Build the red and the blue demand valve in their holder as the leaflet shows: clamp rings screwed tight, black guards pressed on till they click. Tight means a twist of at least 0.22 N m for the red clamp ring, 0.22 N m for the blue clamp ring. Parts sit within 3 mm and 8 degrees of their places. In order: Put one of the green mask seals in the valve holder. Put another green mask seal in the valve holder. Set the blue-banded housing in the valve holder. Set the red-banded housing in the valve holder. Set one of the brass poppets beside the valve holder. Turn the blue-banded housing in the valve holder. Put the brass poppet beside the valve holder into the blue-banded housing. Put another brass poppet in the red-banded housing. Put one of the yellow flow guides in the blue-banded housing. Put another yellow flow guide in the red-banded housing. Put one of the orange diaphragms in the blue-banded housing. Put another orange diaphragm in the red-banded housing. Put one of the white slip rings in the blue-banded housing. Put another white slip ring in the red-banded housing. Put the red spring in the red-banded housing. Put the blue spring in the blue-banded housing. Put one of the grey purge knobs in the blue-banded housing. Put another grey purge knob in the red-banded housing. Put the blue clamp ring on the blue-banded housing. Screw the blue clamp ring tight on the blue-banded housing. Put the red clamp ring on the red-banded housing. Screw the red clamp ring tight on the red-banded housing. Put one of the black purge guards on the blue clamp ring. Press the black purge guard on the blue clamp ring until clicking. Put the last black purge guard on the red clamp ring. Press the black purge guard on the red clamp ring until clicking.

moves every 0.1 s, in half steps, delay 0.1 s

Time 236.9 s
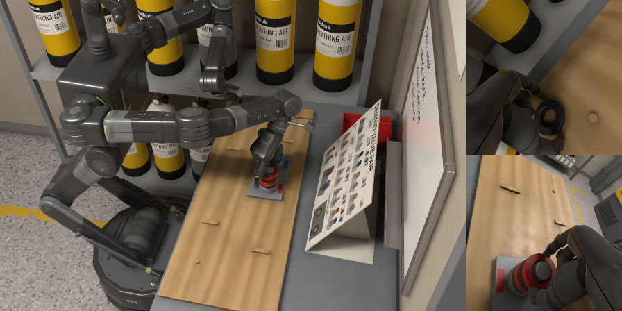C545 R510783516500600500432500426032t515515624i515579625m506545562r490543556l478542551e458723503 L484801613500600500448500415046t515495624i515412625m507456574r490460566l479461560e477717660

R496500500500474500500t499499500i500501500e496478492
R498498498500442500500t499498500i500502500
R498496498500412500500t499498500i500502500e485452458
R496496498500394500500t500493500i501506500m500499504r500499502l500499502
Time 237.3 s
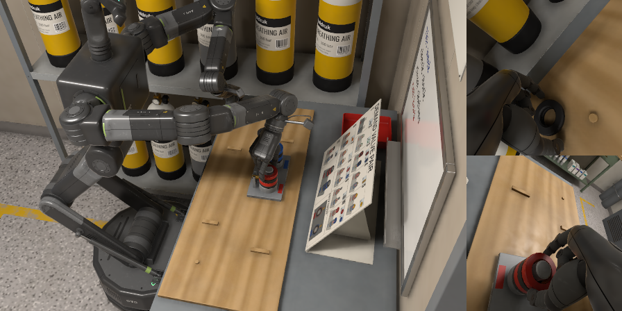C545 R510783516500600500449500414036t515512624i515582625m506545562r490543556l478542551e457718500 L484801613500600500448500415046t515495624i515412625m507456574r490460566l479461560e477717660

R496498498500390500500i501506500m500498507r500498506l501497503
R496498498500390500500t500496500i500503500m500498507r500499504l501498505
R498498498500390500500t500499500m500500506r500497504l500499503
R498498500500392500500t500501500m500500505r500498504l500500502
